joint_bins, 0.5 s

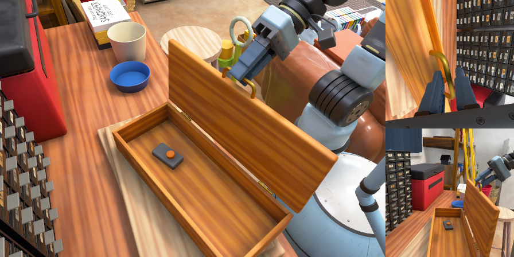R joints -82 -29 -2 133 7 26 75, 218 404 324, 6 76 -64, -2 64 76, 20. Camera -71 746 671, 51 -40 -76, -61 -79 1

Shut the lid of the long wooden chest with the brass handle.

128 130 128 128 128 126 128 16
